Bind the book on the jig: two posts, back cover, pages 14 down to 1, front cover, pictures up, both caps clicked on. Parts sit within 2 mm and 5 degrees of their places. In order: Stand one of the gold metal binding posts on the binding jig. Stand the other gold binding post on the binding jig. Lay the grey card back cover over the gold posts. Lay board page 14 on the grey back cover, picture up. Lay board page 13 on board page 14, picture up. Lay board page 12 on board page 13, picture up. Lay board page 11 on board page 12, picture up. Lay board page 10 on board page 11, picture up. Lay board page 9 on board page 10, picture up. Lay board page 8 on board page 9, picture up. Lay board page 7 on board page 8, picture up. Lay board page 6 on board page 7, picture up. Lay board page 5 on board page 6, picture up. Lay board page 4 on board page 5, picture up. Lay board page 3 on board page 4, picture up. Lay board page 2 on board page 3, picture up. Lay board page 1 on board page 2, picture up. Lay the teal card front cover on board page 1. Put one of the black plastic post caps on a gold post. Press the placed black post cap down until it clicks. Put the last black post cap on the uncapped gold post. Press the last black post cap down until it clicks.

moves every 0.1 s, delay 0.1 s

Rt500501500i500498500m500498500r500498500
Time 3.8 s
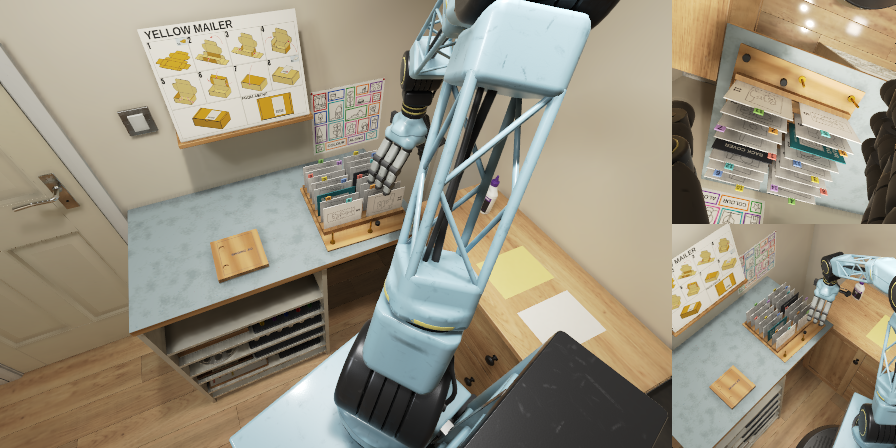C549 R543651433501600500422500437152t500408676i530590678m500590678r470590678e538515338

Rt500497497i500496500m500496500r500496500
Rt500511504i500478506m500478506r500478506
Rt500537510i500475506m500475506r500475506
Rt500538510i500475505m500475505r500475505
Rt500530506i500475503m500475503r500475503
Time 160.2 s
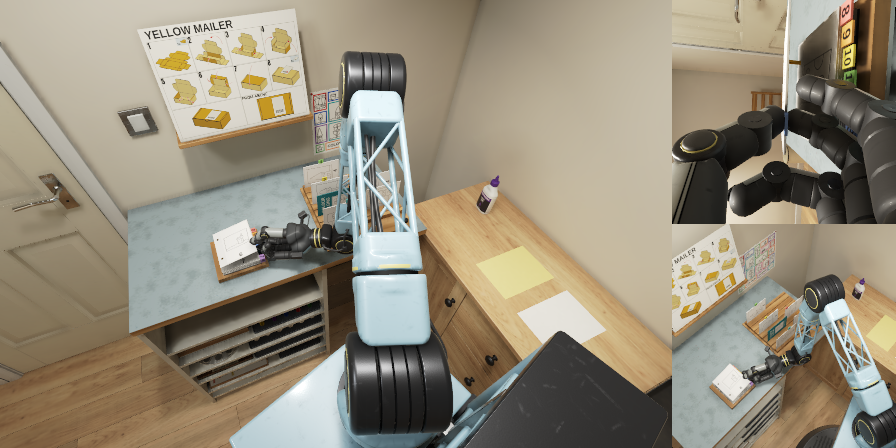C549 R435703408402519506519598509000t500491674i530519678m500510675r470475619e511574400

R498503499504500492500
R498502499503500494500
hold
hold
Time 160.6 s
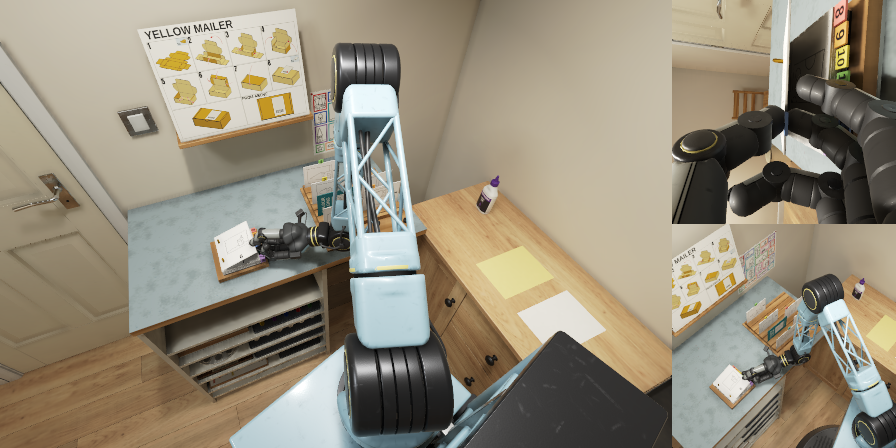C549 R434704408404528507528595513000t500491674i530519678m500510675r470475619e507569397

hold
hold
Rt500484502m500509500
Rt500476502m500510499
Rt500475502m500510498
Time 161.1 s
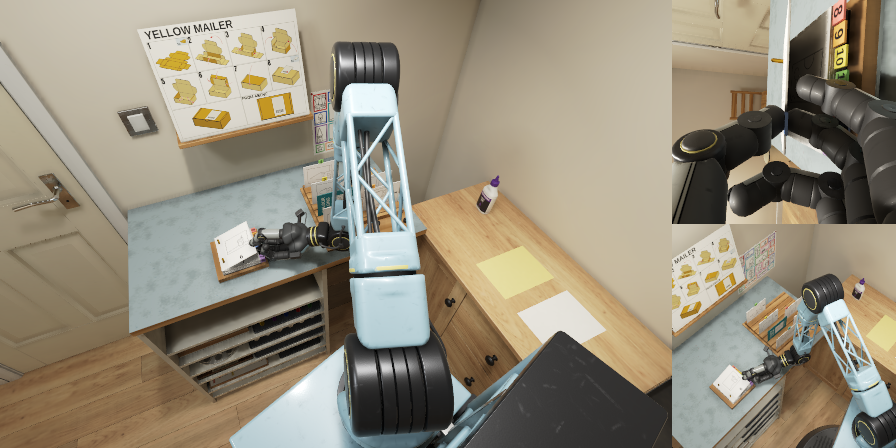C549 R434704408404529508529595513000t500489675i530519678m500511675r470475619e507569397

Rt500490501m500505500
Rt500505500m500499501
Rt500511500m500497502
Rt500510499m500496501
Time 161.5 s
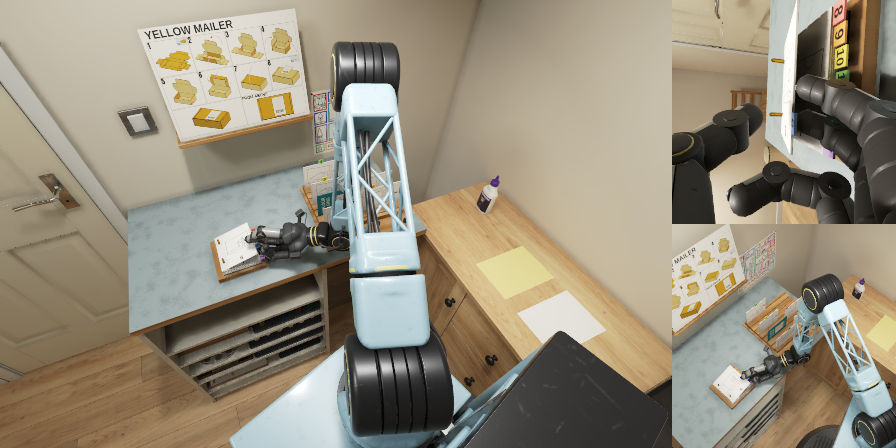C549 R434704408404529508529595513026t500471677i530519678m500520674r470475619e507569397

hold
hold
Rt500502500
hold
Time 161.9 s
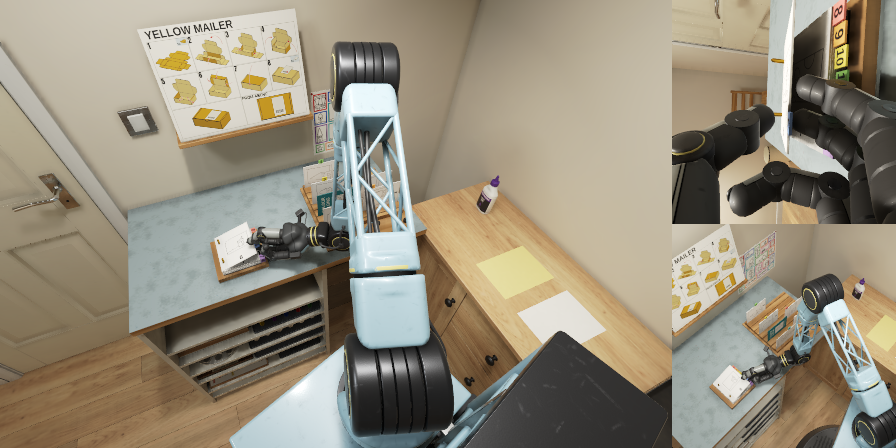C549 R434704408404529508529595513014t500479676i530519678m500516675r470475619e507569397

hold
R502501501500499498500
R505502502500499496500e493493496
R508502504501499494500
R510503504502499492500
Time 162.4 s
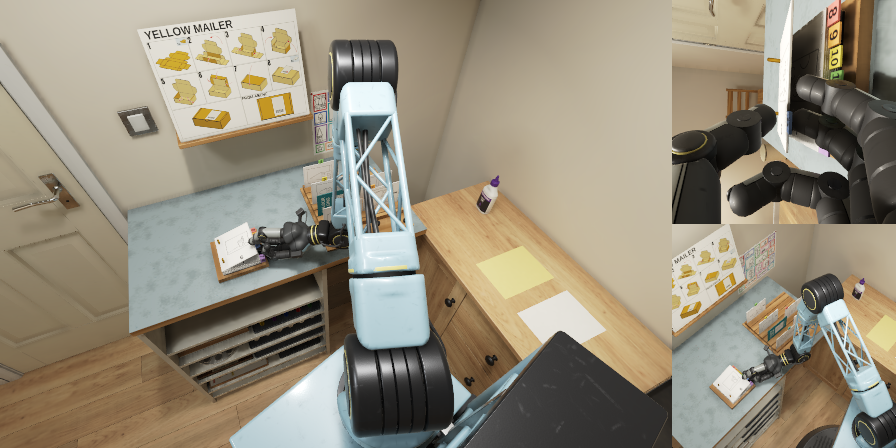C549 R435705408405532507533594514012t500481676i530519678m500516675r470475619e506568396

R513505506503498489500
R515504507505497487500
R515500507509494488500
R515495507512492489500m500500501
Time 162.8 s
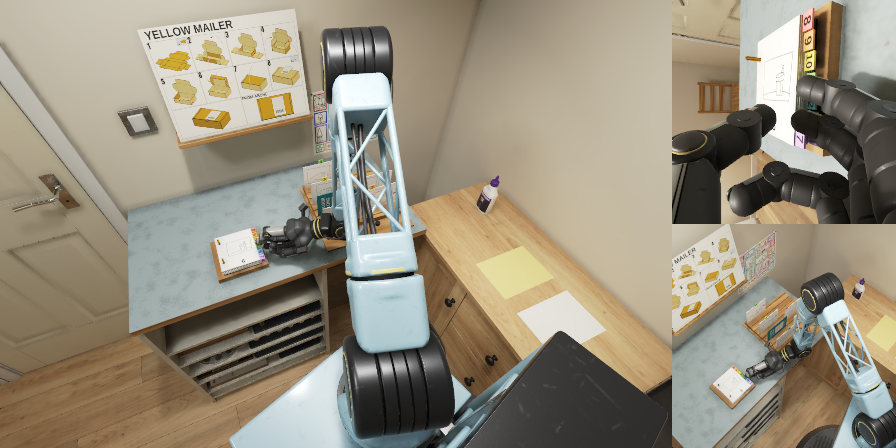C549 R441707411411545506545587520012t500481676i530519678m500516675r470475619e503562393

R518488508513491491500m500500502
R520481510514490492500m500500502
R522477511514488493500
R525475513514488493500m500500501
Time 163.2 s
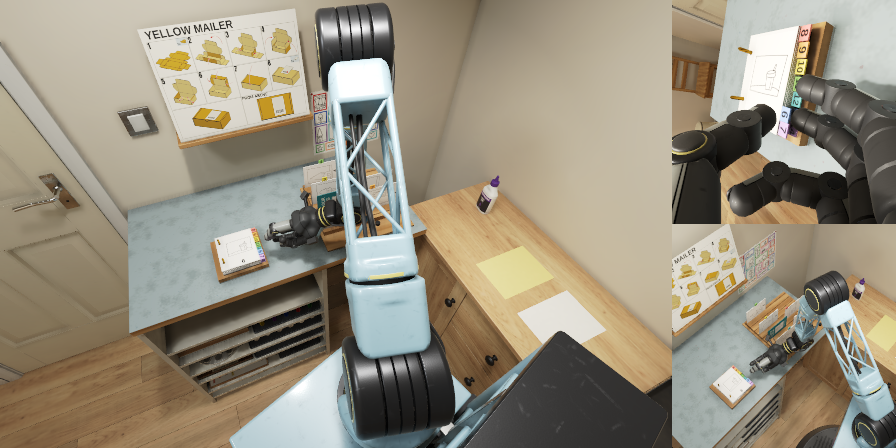C549 R449702414416555504551575542012t500481676i530519678m500517677r470475619e501552386

R526473513513488493500
R528472514514487493500
R528472514513486493500
R529473516513487493500
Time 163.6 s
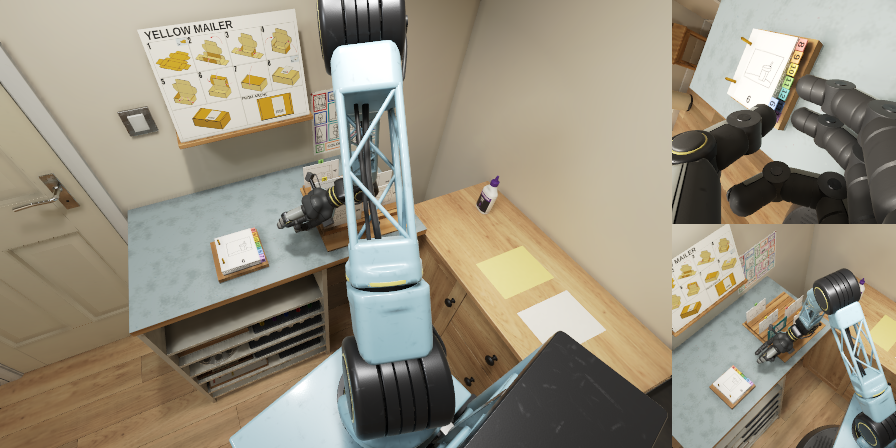C549 R460691420422562501548559564012t500481676i530519678m500517678r470475619e503542377

R530474516512487494500
R530476515512486494500e503486485
R531479516512485494500e502489488
R529481516512485494500
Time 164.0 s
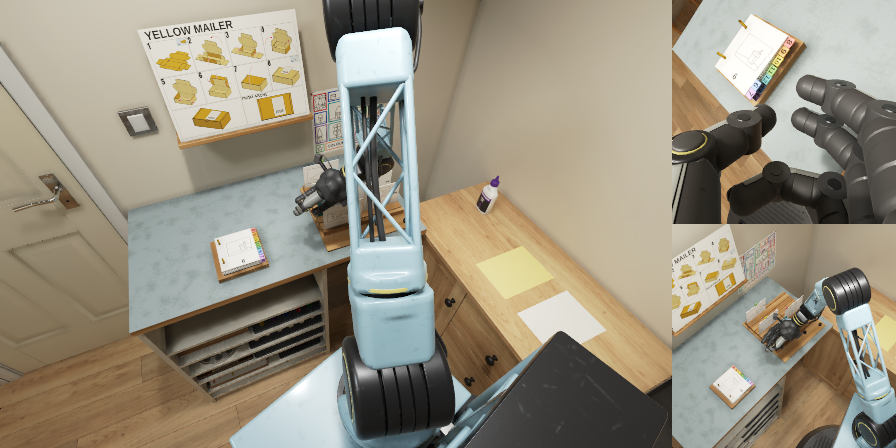C549 R471682425427568499541545579012t500481676i530519678m500517678r470475619e506534370

R530484516512485494500
R530488516511485494500
R530493516511485494500
R529497515510485495500
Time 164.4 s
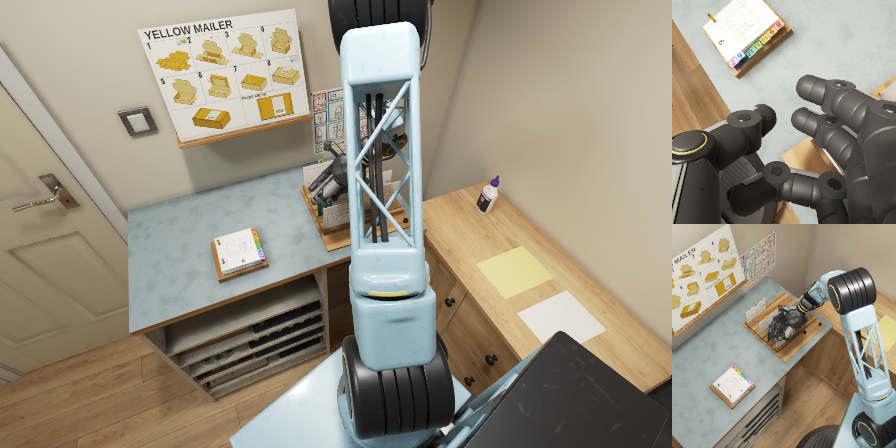C549 R485675432435576496523526594012t500481676i530519678m500517678r470475619e508531367

R529501515510484495500
R529503515510484495500
R527506514510484494500
R525506513509484494500
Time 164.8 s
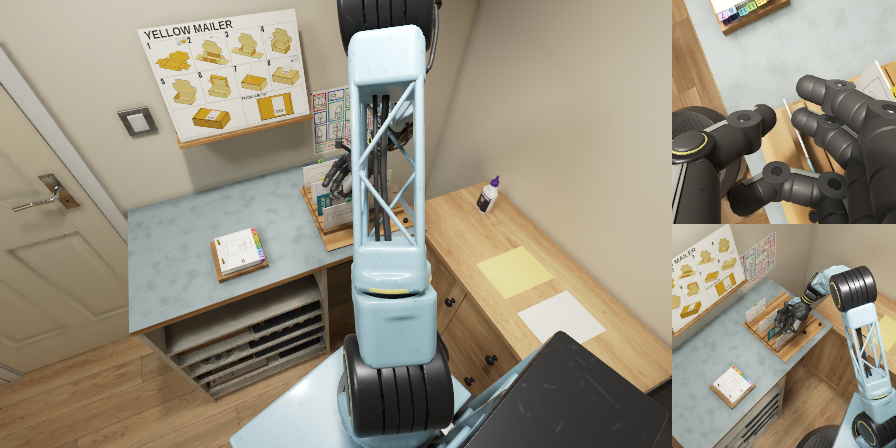C549 R497675438441581493503511599012t500481676i530519678m500517678r470475619e511533369

R522507512509483495500
R519507511509483495500
R514509507508484495500
R509510504507485496500e496505505
